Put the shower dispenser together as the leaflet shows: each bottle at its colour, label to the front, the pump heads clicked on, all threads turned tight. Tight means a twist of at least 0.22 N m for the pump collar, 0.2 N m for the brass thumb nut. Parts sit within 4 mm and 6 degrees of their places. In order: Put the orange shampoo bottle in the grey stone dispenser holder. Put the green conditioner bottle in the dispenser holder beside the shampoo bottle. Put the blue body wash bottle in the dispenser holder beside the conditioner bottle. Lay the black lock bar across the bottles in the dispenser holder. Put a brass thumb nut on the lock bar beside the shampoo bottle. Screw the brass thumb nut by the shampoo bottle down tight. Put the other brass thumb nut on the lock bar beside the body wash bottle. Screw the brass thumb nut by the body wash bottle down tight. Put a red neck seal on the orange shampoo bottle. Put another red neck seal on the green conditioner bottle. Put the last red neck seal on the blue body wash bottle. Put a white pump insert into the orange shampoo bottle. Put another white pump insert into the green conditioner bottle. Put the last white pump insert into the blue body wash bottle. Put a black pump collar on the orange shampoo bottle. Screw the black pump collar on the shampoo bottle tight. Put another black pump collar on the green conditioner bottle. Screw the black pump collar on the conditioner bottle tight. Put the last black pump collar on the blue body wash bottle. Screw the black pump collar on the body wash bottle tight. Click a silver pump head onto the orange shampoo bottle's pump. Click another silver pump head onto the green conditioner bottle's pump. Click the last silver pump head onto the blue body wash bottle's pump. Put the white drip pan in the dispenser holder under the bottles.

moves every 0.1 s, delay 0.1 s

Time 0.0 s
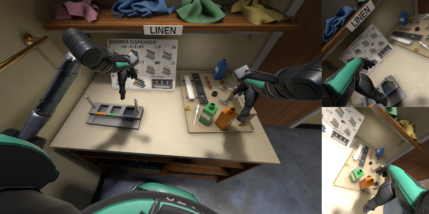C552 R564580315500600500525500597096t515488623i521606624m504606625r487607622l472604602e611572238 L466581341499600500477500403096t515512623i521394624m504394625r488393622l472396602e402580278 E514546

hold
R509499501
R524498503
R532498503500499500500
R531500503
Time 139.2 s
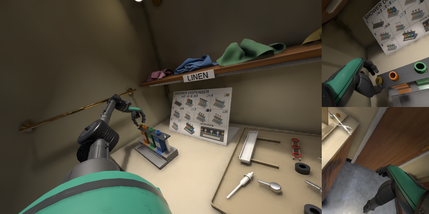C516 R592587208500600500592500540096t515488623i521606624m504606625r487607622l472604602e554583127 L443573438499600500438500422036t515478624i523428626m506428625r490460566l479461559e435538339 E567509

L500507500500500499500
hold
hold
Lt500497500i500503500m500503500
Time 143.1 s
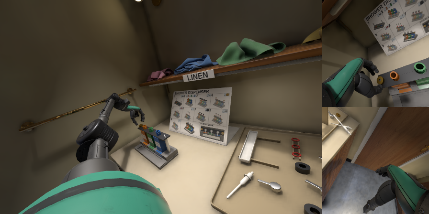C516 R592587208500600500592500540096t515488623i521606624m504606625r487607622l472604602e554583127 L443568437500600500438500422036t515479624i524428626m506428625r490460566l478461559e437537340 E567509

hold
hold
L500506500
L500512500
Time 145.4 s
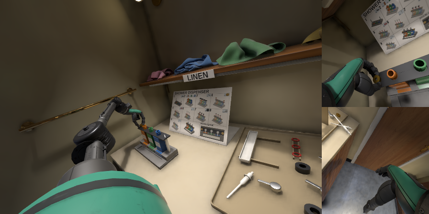C516 R592587208500600500592500540096t515488623i521606624m504606625r487607622l472604602e554583127 L443574437500600500438500422018t516471624i523439625m506437625r490460560l478460555e434538339 E567509

Lt500494499i500502500m500503499r500500499l500500499
Lt500499500i500501500m501500500r500500501l500500501
Lt500501500i500499500m500499500
Lt500501500i500498500m500498500
Lt500502500i500498500m500498500
Lt500502500i500497500m500497500
Lt500506500i500492500m500494500r500500502l501500502
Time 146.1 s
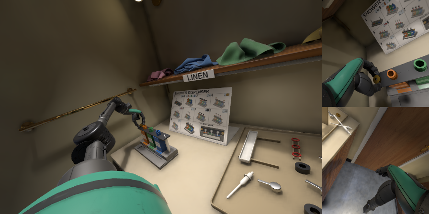C516 R592587208500600500592500540096t515488623i521606624m504606625r487607622l472604602e554583127 L443574437500600500438500422025t516475624i524435625m507433625r490460561l478460556e434538339 E567509

Lt500504500m500494500r500500503l500500502
Li500494500r500499503
Lr500500502l500500502
Lr500500502
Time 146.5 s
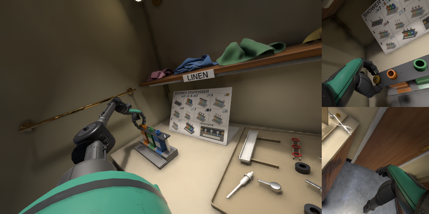C516 R592587208500600500592500540096t515488623i521606624m504606625r487607622l472604602e554583127 L443574437500600500438500422035t515478624i524428625m507428625r490460566l478460559e434538339 E567509

hold
Lr500500501l501501501
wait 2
L500494500499492500500
L500490499499483500500
L499490499499473500500
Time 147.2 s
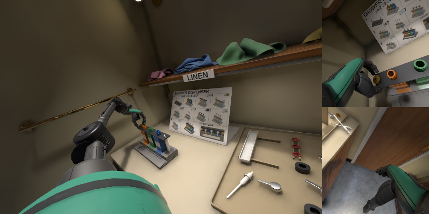C516 R592587208500600500592500540096t515488623i521606624m504606625r487607622l472604602e554583127 L443572437499600499447499415035t515478624i524428625m507428625r490460566l479461560e430536336 E567509

L499494499500467500500
L500496499500464500500
L501497499499463500500
L501496500499463499500
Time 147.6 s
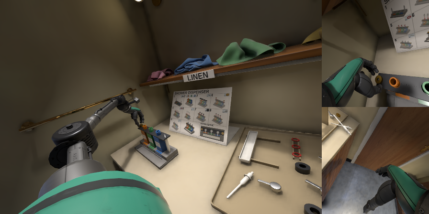C516 R592587208500600500592500540096t515488623i521606624m504606625r487607622l472604602e554583127 L442570437499600500485499401035t515478624i524428625m507428625r490460566l479461560e424529331 E567509

L500496500500463500500
L500496500500465500500
L500496500500469500500
L500498501500481500500
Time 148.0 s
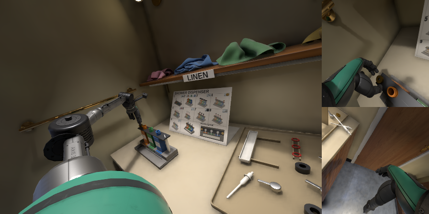C516 R592587208500600500592500540096t515488623i521606624m504606625r487607622l472604602e554583127 L443569437500600500534500406035t515478624i524428625m507428625r490460566l479461560e428525333 E567509

hold
L500500500
hold
hold
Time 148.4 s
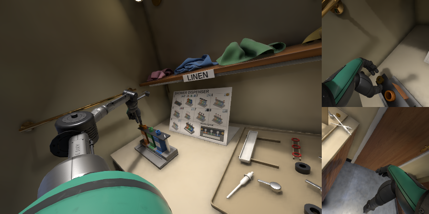C516 R592587208500600500592500540096t515488623i521606624m504606625r487607622l472604602e554583127 L443568437500600500544500410035t515478624i524428625m507428625r490460566l479461560e429525333 E567509

L500506500
L500511501
L500514501499499500500
L500513500
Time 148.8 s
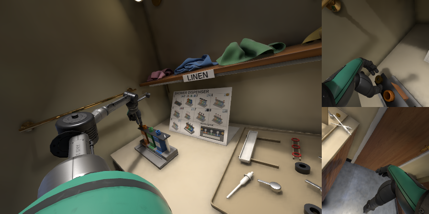C516 R592587208500600500592500540096t515488623i521606624m504606625r487607622l472604602e554583127 L443572438500600500545500411035t515478624i524428625m507428625r490460566l479461560e429526334 E567509

L500508500500500500500
hold
hold
Lt500497500i500502500m500503500
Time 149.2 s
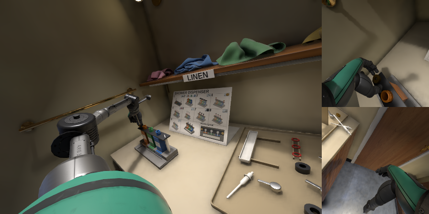C516 R592587208500600500592500540096t515488623i521606624m504606625r487607622l472604602e554583127 L443574438500600500545500411035t515478624i524428625m507428625r490460566l479461560e429526334 E567509

Lt500495500i500508500m500505500
Li500510500m500505500
Lt499496500i500505500m500505500
Lt499496500m500505500
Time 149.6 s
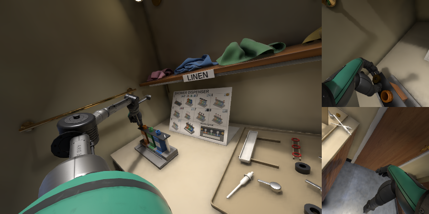C516 R592587208500600500592500540096t515488623i521606624m504606625r487607622l472604602e554583127 L443574438500600500545500411023t515473624i524435626m507434625r490460566l479461560e429526333 E567509

Lt500496500i500499500
Lt500497499i500503499m500502499
Lt501491498i499506499m499504498r500499498l500500498
Lt501485495i499509497m499508496r500500497
Lt502485495r500500497l501500497
Lt501489497i499507498m500506498r500500497
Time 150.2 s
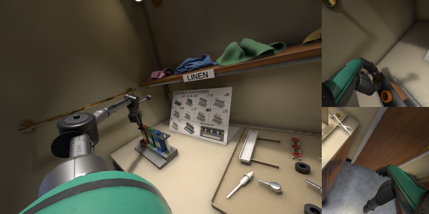C516 R592587208500600500592500540096t515488623i521606624m504606625r487607622l472604602e554583127 L443574438500600500545500411019t515470624i524437625m506436625r490460564l479461558e429526333 E567509

Li499506499r500500497l501499497
Lr500500497
Lr500500497l500500498
Lr500499497l500500498
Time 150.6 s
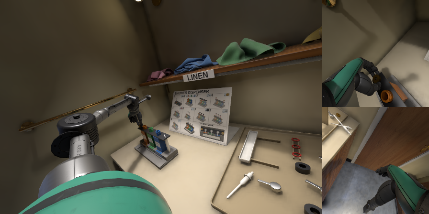C516 R592587208500600500592500540096t515488623i521606624m504606625r487607622l472604602e554583127 L443574438500600500545500411019t515470624i524437625m506436625r490460560l479460554e429526333 E567509

hold
L500500499500503500500t502483495i498510497m500509497l500499498
L500500499500508500500t503477492i498512496m500512495r499499499
L500499500500513500500i498513496r499499499l500499499
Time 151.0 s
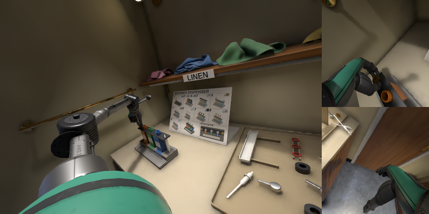C516 R592587208500600500592500540096t515488623i521606624m504606625r487607622l472604602e554583127 L443574438500600500540500409018t515470624i524437625m506436625r490459558l479459552e428526333 E567509

L500499500500515499500t502477492l500499499
L500499500500515499500i497513496r500499499
L501499500501515500500t500473490i497514495m499512495
L501499500501515500500t500470487i497516494m499514494r500499499
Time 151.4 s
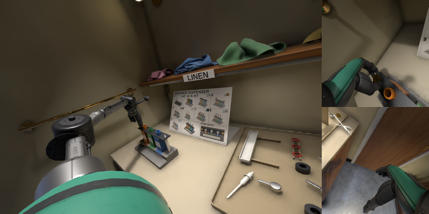C516 R592587208500600500592500540096t515488623i521606624m504606625r487607622l472604602e554583127 L442574438500600499523499403017t518470624i524437625m506437625r490458557l478459551e426527331 E567509

L501499500500515500500t499467485i497518493m500515493
L501499500500516499500
L502498500501516499500t497468486m500514494
L502498500501514500500
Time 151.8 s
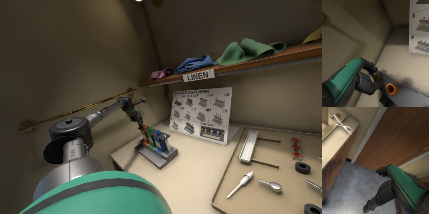C516 R592587208500600500592500540096t515488623i521606624m504606625r487607622l472604602e554583127 L442574438500600499503499400016t520469624i524438625m506438625r490457556l478458551e424529331 E567509

L502498500500509500500
L501499500500506500500t495468485
L501499500500505499500
L501498500500506500500t494468486
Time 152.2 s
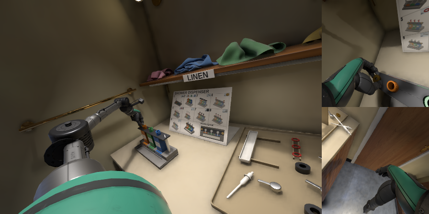C516 R592587208500600500592500540096t515488623i521606624m504606625r487607622l472604602e554583127 L442574438500600500490500400015t520469624i524439625m505438625r490457556l478458551e424530331 E567509

L501498500500506500500
L501498500500506500500t492469486i498516494
L500498499500505500500
L500499500500499500500
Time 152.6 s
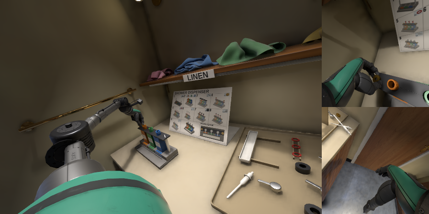C516 R592587208500600500592500540096t515488623i521606624m504606625r487607622l472604602e554583127 L443574438500600499483499401015t520469624i524439625m505439625r490457556l478458551e424531331 E567509

Lt491468485
L500499500500498500500
hold
hold
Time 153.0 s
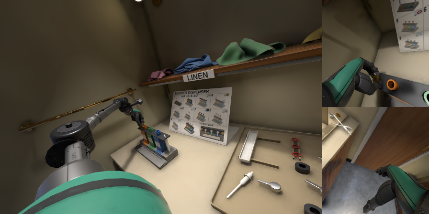C516 R592587208500600500592500540096t515488623i521606624m504606625r487607622l472604602e554583127 L443574438500600499486499401015t519469624i525440625m505438625r490457556l478458551e424531331 E567509

L499499500500506500500
L499499500500512500500t491469485i497514494
L499499500501516500500
L498499500501515500500
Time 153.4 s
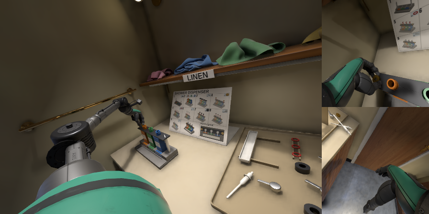C516 R592587208500600500592500540096t515488623i521606624m504606625r487607622l472604602e554583127 L443574438500600499476499403013t518468624i525443624m505438625r490457556l478458551e424532332 E567509

L498499501500510500500t491469485i497510496m501516492
hold
hold
Lt489469485
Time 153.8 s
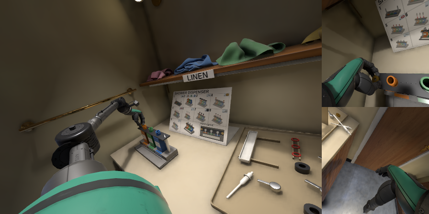C516 R592587208500600500592500540096t515488623i521606624m504606625r487607622l472604602e554583127 L443574438500600499465499406013t518468624i524443624m505437625r490457556l478458551e425534333 E567509

hold
L499500500500500500500
hold
hold
hold
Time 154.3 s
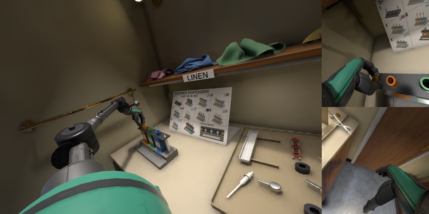C516 R592587208500600500592500540096t515488623i521606624m504606625r487607622l472604602e554583127 L443575437500600499466499406013t517468624i524443624m505437625r490457556l478458551e425534333 E567509

Lt496482493i499505498m500510496
L497499501t499497499i500501499m500502499
L496498501500501500500t500501500i500499500m500499500
Lt499501500i500499500m500498500
Lt498501500i500498500m500498500
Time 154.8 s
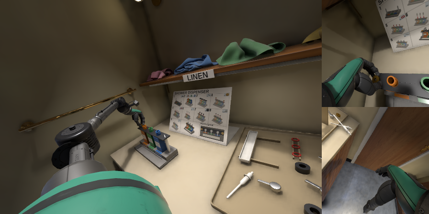C516 R592587208500600500592500540096t515488623i521606624m504606625r487607622l472604602e554583127 L443574437500600499465499406018t519471624i524441624m505435625r490457556l478458551e425534333 E567509

Lt498501500i500498500m500497500
Lt497507500i500492501m500493500r500501502l500501501
Lt496507500i500490501m501495500r500501504l500501503
Lt497506500i499490501l501503504
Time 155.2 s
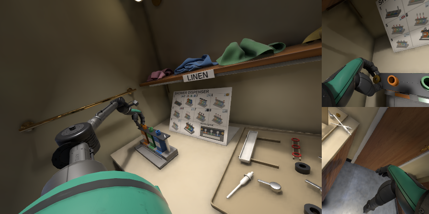C516 R592587208500600500592500540096t515488623i521606624m504606625r487607622l472604602e554583127 L442574438500600499465500406030t516476624i525433625m505429625r490458558l478459552e425534333 E567509

L500500500t499501500i499496500m501500500r500501507l501501505
Lr500501505
Li500501500r500501505l500501503
Lr500500502l500500502
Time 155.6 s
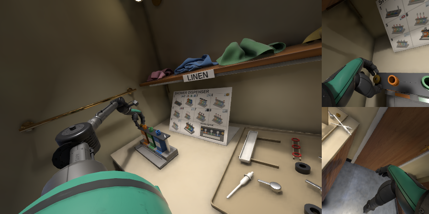C516 R592587208500600500592500540096t515488623i521606624m504606625r487607622l472604602e554583127 L442574438500600499465499406033t515478624i524429625m506429625r490460565l479461557e426534333 E567509

Ll500500502
hold
L500499500
L500489500
L500476500t500502500i500498500m500498500
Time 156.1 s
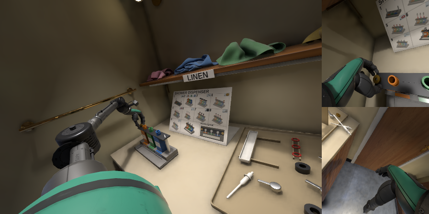C516 R592587208500600500592500540096t515488623i521606624m504606625r487607622l472604602e554583127 L443573438500600499465499406033t515477624i524429625m506429625r490459566l478461559e426534333 E567509

L502469498t500503500i500497500m500497500
L506472496
L519479489
L535488480500501500500
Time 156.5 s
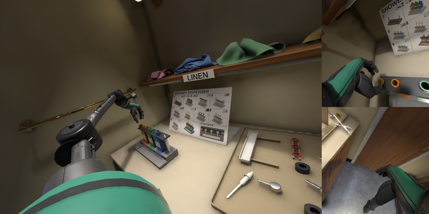C516 R592587208500600500592500540096t515488623i521606624m504606625r487607622l472604602e554583127 L448561435500600499465499406039t515480624i524426625m506426625r490459566l478461559e426531333 E567509

L549496472
L556501468500501500500
L559505467500501500500
L559508467499502500500
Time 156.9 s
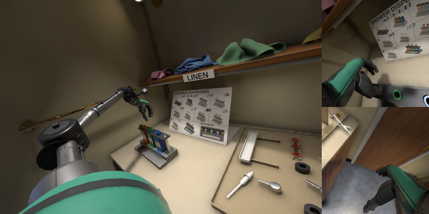C516 R592587208500600500592500540096t515488623i521606624m504606625r487607622l472604602e554583127 L470562423499600500464500407039t515480624i524426625m506426625r490459566l478461559e421527328 E567509

L559510467
L559510468
L559510468500502500500
L558511467
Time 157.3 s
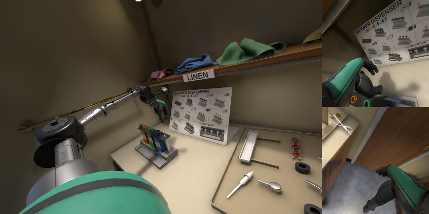C516 R592587208500600500592500540096t515488623i521606624m504606625r487607622l472604602e554583127 L491566411499600500462500408039t515480624i524426625m506426625r490459566l478461559e423525329 E567509

L558512467500502499500
L558512468
L558512468500502500500
L558513468
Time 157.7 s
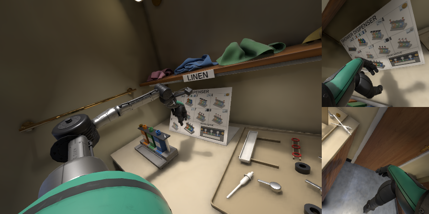C516 R592587208500600500592500540096t515488623i521606624m504606625r487607622l472604602e554583127 L515571398500600500460500408039t515480624i524426625m506426625r490459566l478461559e430529335 E567509

L558513468500502500500
L558513469500502500500
L558513469500502500500
L559513469500502499500
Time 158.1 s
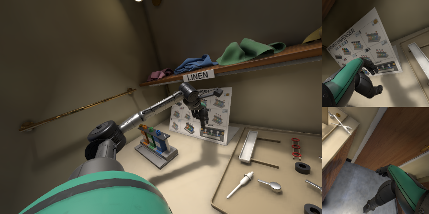C516 R592587208500600500592500540096t515488623i521606624m504606625r487607622l472604602e554583127 L539576385499600500458500409039t515480624i524426625m506426625r490459566l478461559e447547344 E567509

L559513468500502499500e558541506
L559514468500502500500e559532500
L559513468e559526495
L558514467500502500500e558520491
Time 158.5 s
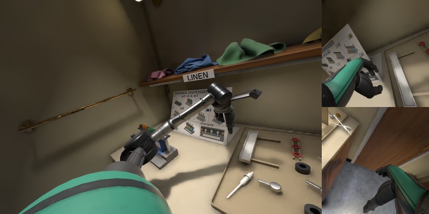C516 R592587208500600500592500540096t515488623i521606624m504606625r487607622l472604602e554583127 L566583371500600500455500411039t515480624i524426625m506426625r490459566l478461559e471561344 E567509

L558514467e556515487
L559514468e555510483
L559514468500501499500
L558514468501502499500
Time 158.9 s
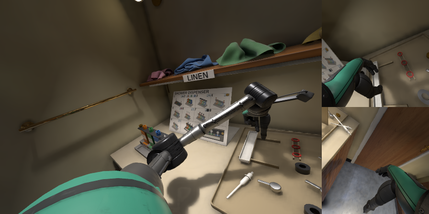C516 R592587208500600500592500540096t515488623i521606624m504606625r487607622l472604602e554583127 L587588359499600500454499411039t515480624i524426625m506426625r490459566l478461559e494566338 E567509

L558514468
L558514468500501500500
L557515469
L554514471500501499500
